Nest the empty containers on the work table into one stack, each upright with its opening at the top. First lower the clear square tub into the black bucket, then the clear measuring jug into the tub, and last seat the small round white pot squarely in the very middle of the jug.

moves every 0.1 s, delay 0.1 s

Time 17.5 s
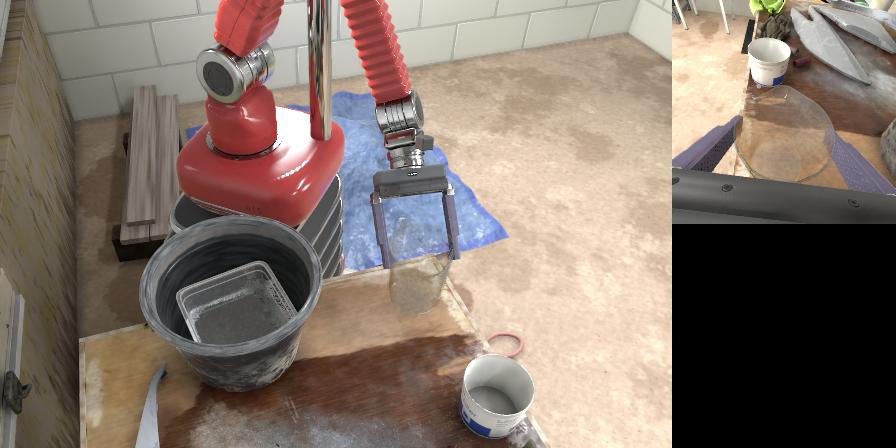C543 R543694433515564425402500480118

R484460493
R477455491
R473452490
R471451489
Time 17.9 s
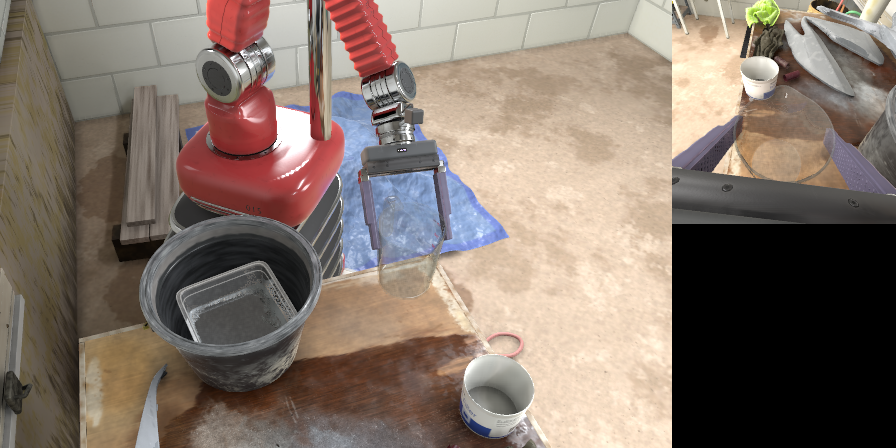C543 R535678430515564425402500480118

R471450488500502500500
R470450488500505500500
R467451488500508500500
R462456486499512500500
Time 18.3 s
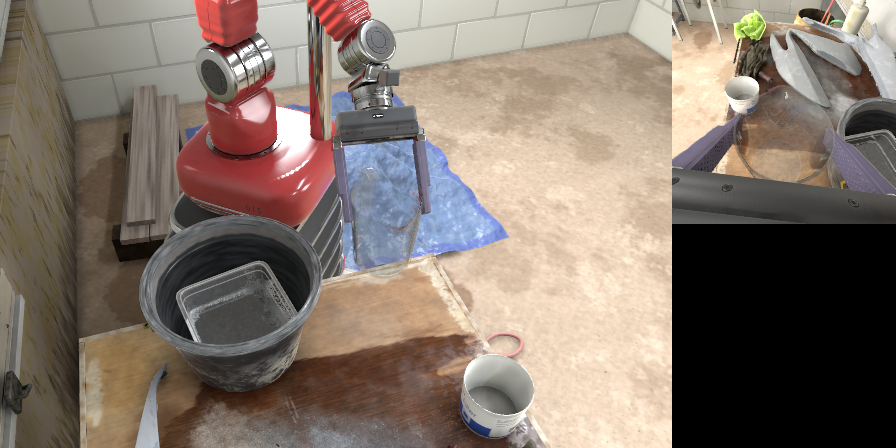C543 R523658425512564425401500484118

R457462484499515500500
R452469483499517501500
R447477482500517501500
R444486481499518501500
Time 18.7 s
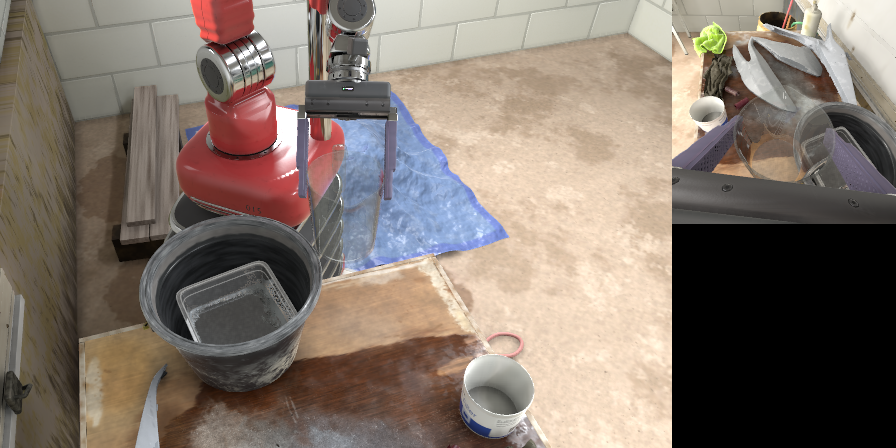C543 R504643419496564423400500505118

R442493480499518501500
R442499480499517501500
R442503480499516501500
R446504481499514501500
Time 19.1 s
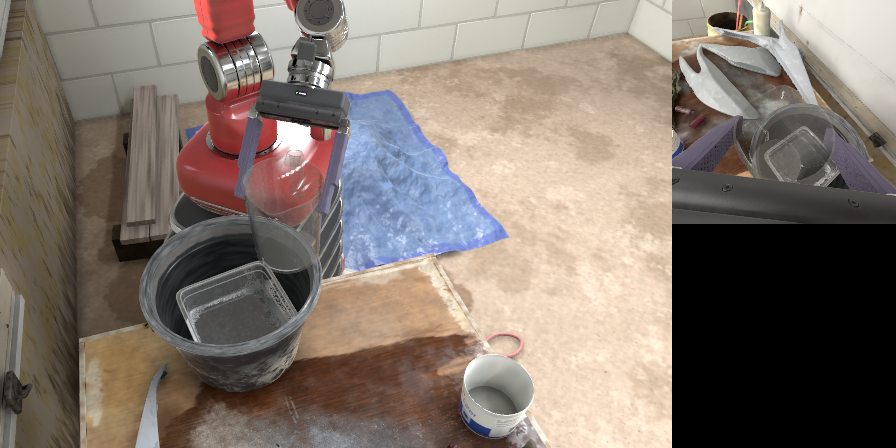C543 R480641410478564426404500529118

R452504483500510501500
R463503487500505501500
R475502491500502501500
R486501495
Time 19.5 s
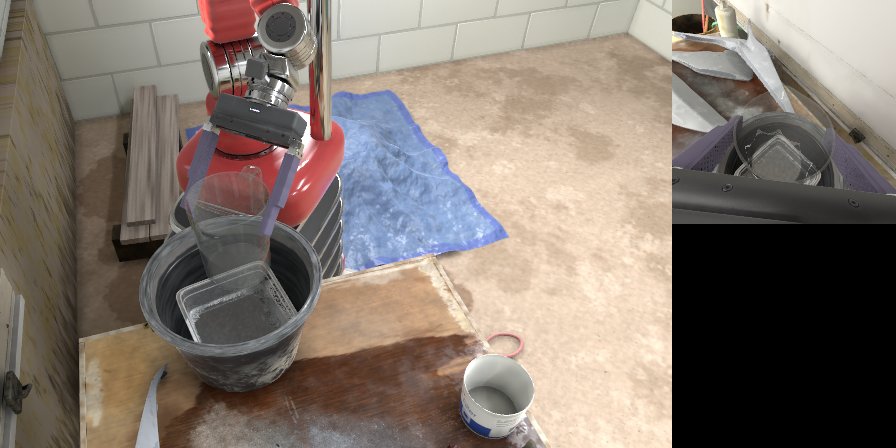C543 R462643404469564430408500540118

hold
hold
hold
hold
R500504500
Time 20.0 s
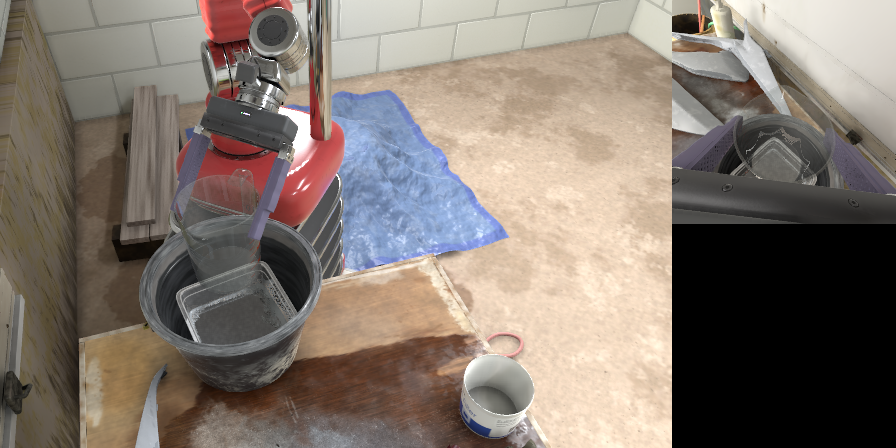C543 R459643403468564430409499541118

R500511501
R499522501500501500500
R500531500
R500540500
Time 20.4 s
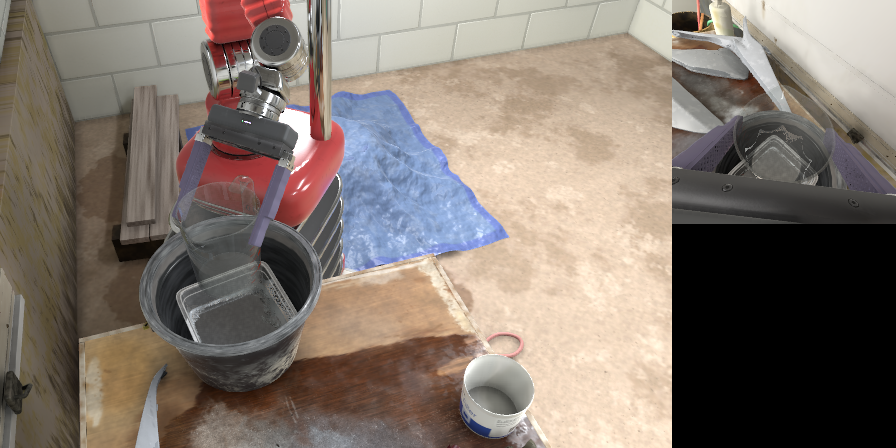C543 R459648403468564430409499541118

R500545501
R500545501
R500542501500500500500
R500537501
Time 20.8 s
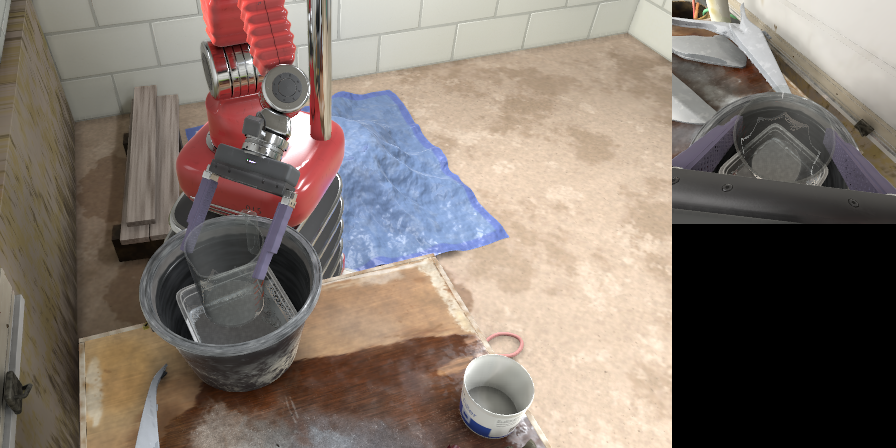C543 R459667403468563430409499541118

R500532501
R500526500
R500522501
R500516501
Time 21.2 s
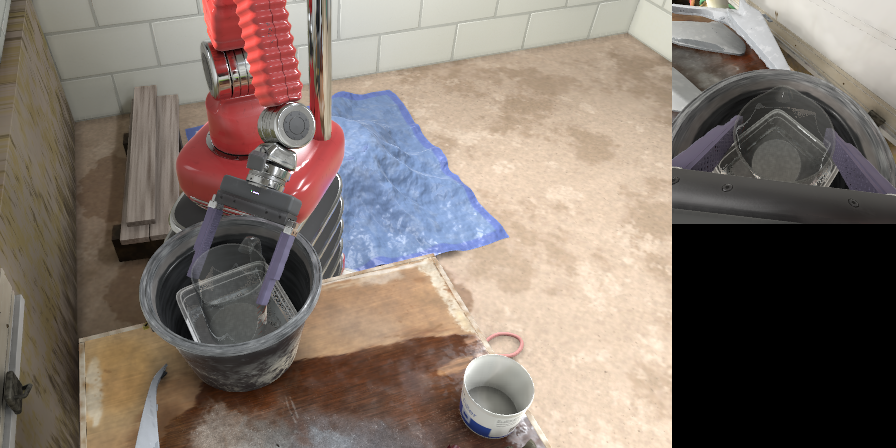C543 R460681403468563430409499541118

R500511501
R500507500
R500503500
hold
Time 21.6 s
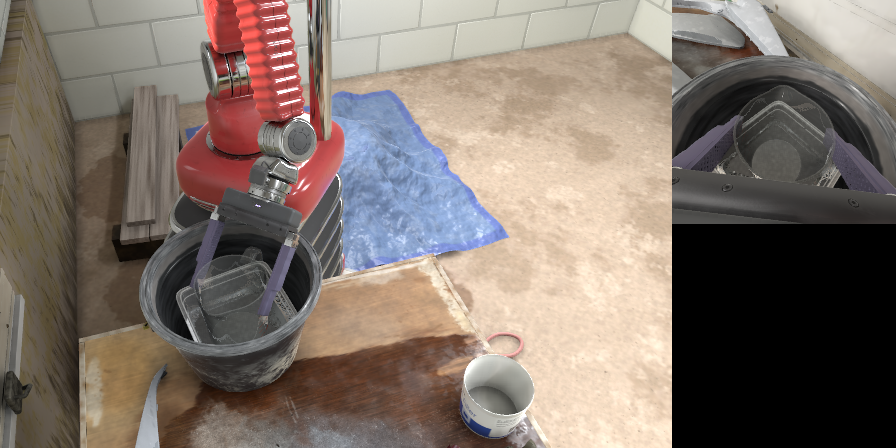C543 R460687403468563430409499541118

R500500501
hold
hold
R500500500500500501510
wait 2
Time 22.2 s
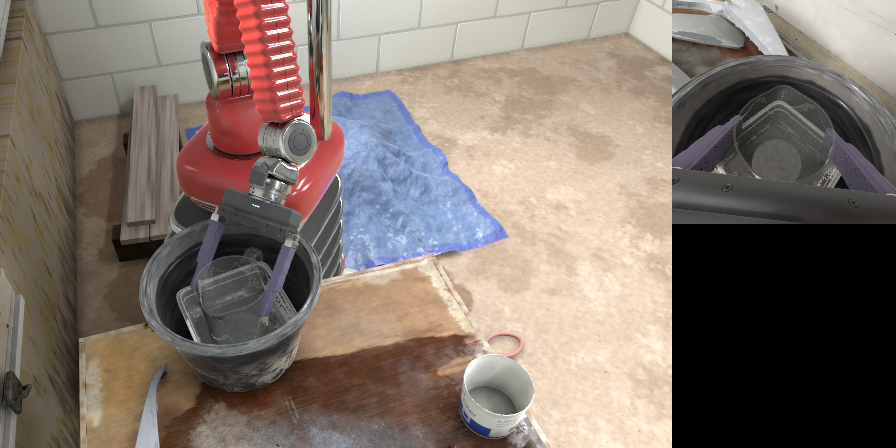C543 R460687403468563429409500541118

hold
hold
hold
R500499500500500500500
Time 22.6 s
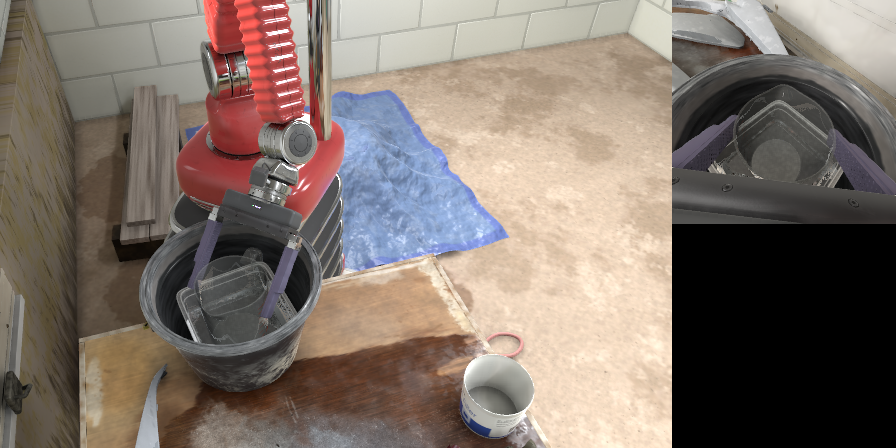C543 R460688403468563430409499541128

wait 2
R500495500
R500491500
R500482501
R500474500500500500460
R502463499498500499460
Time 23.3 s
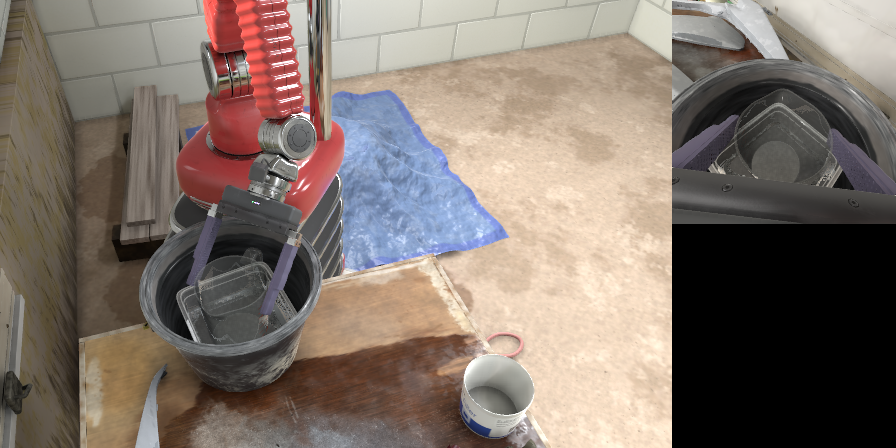C543 R459684403468563430409499541128

R506457498496499498460
R522462494495497498500
R539473489497494499460
R551487486500494501460
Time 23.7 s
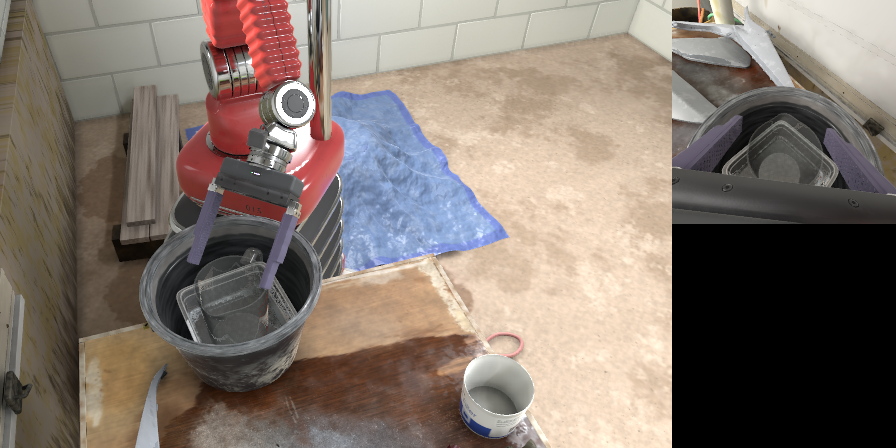C543 R463669402470561426408503539115

R554496486503494502460
R555500486505495502460
R555500487506497502462
R556502487508498501500
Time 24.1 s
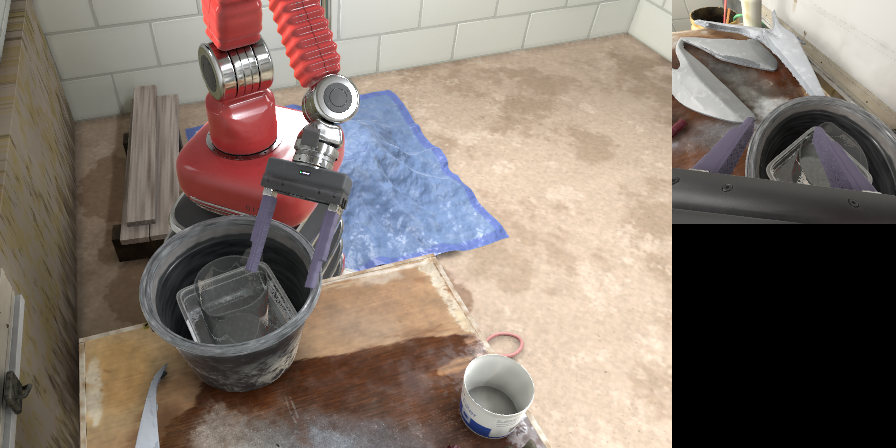C543 R485666396475562426405500532081

R556504487509497500500
R555506487509497499500
R554509488510497499500
R554514489511498498500
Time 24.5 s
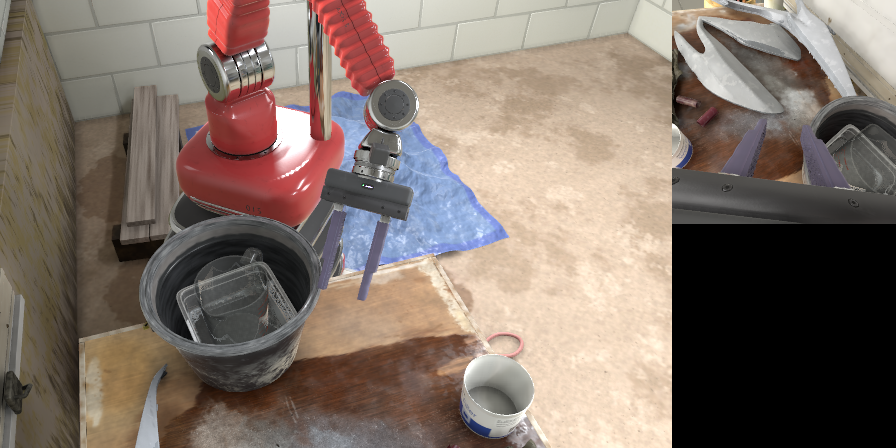C543 R509668391476571434404495529050

R554517489511497497500
R552521489512497496500
R551523490513496495500
R550527491513496495500
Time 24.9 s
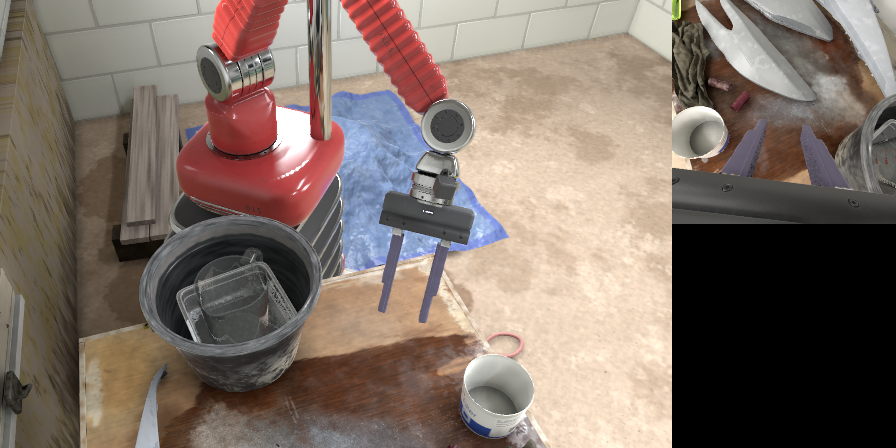C543 R531675386480582446403493525050

R549529491513495494500
R547532491511495494500
R545531490508495495500
R541529491505495496500
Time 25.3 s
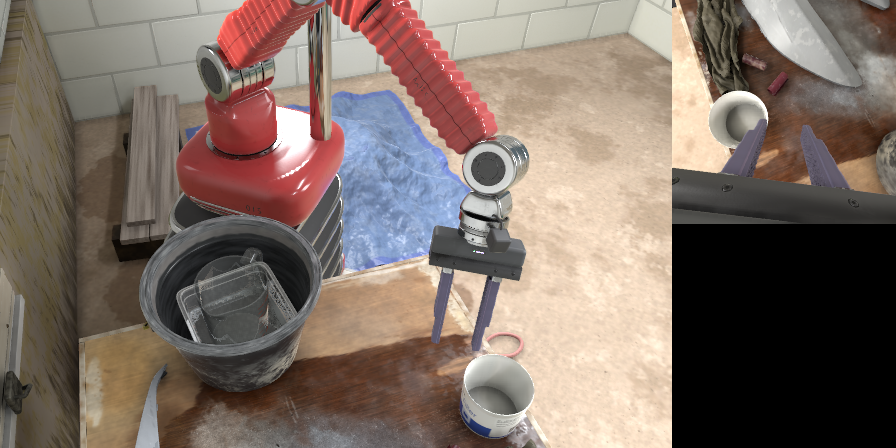C543 R552687382489592461402496518050

R535524491502496497500
R525517494
R516510496500499498500
R507504498
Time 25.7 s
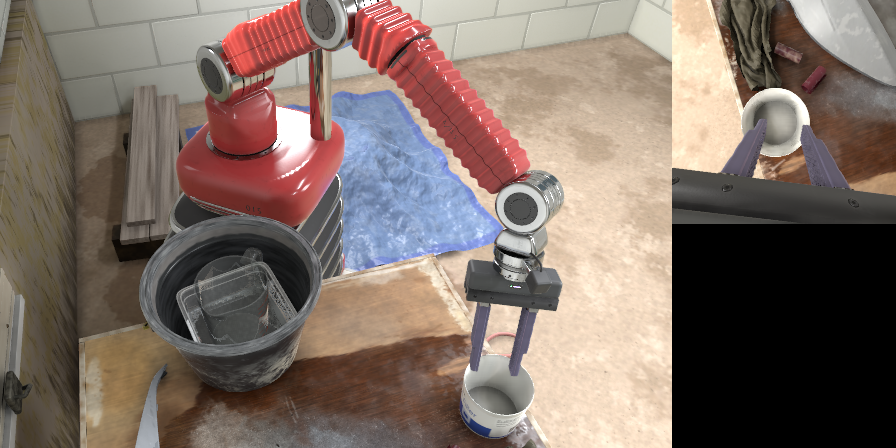C543 R567698379494594465401498512050

hold
hold
R500498500
R500499500
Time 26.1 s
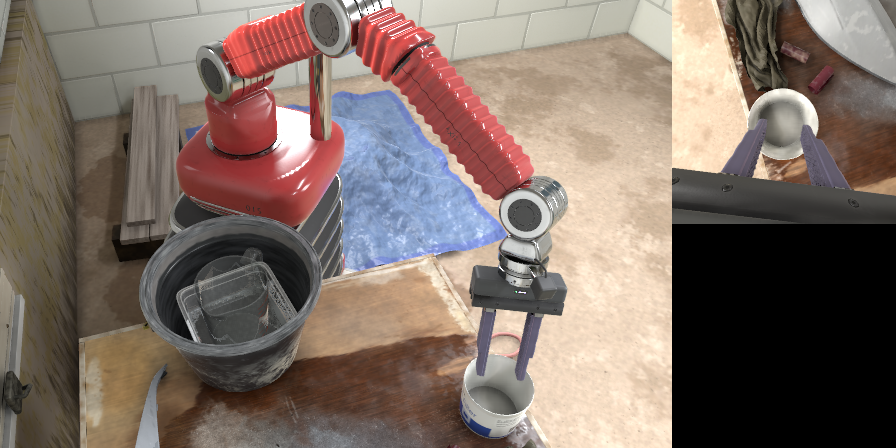C543 R568700378496594466401500512050

R500503499
R500508498500499500500
R500515496
R500521494
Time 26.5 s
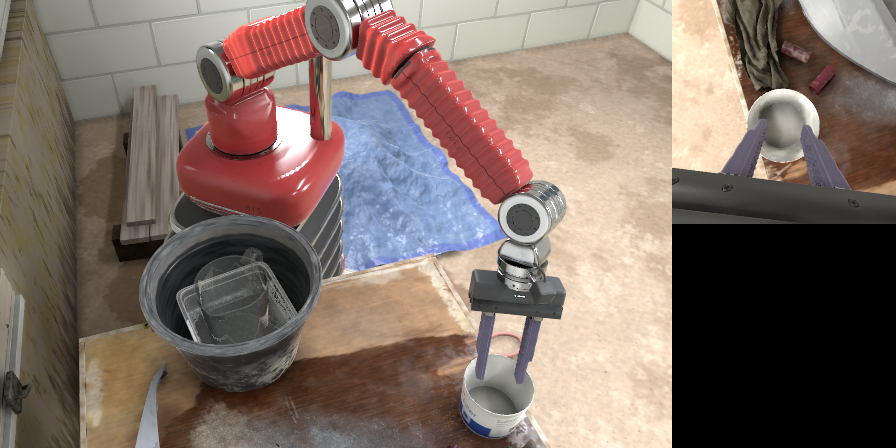C543 R569702378496594465401500511050

R500525492
R500523491
R499520492
R499515494
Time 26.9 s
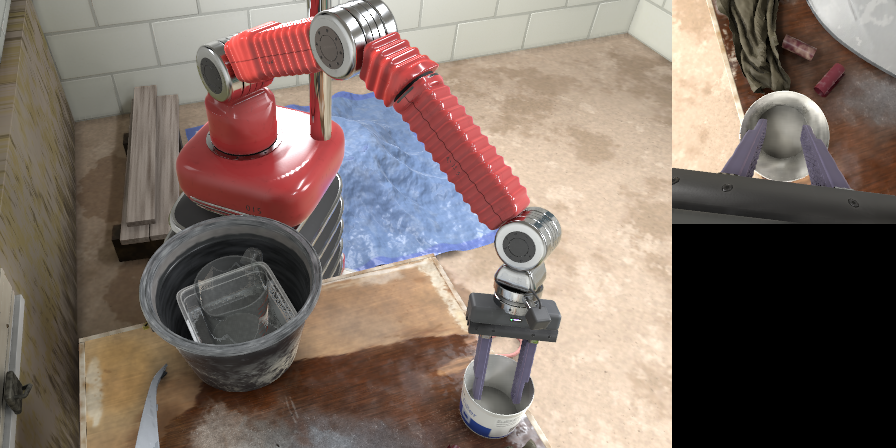C543 R569712374496594466401500511050

R499509496
R499505498499500500515
R500501499
hold
